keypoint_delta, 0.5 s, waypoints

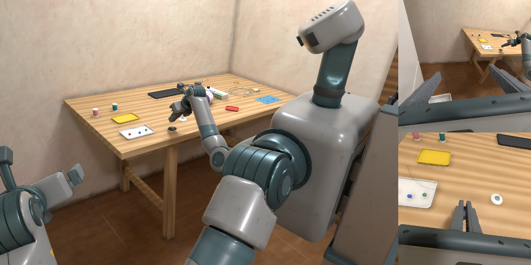R -95 602 1378, -43 72 54, 78 0 62, 7. L -295 392 512, -27 42 87, 85 -33 42, 128. Base. Camera 657, 3 44 90, 100 -7 0

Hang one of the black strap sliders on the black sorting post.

R499502499503499504496499498 L500500500500500500500500500 B500500500
